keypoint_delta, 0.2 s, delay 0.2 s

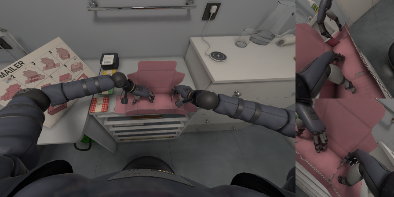R 158 512 357, -13 98 15, -25 -18 95, 50, tips 15 14 124, 21 78 125, 4 80 125, -12 80 122, -27 83 110. L -29 558 368, -1 100 5, -99 0 -14, 96, tips 16 12 123, 21 -104 125, 3 -106 126, -12 -107 121, -28 -103 103. Base. Camera 1355, 0 82 58, 100 0 0

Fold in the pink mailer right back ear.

R520488479499503504487495508t500500500i500502500r500500500l500500500 L501512502489494496488504496t500500500i500498499m500506502r500500500l500499499 B500500500
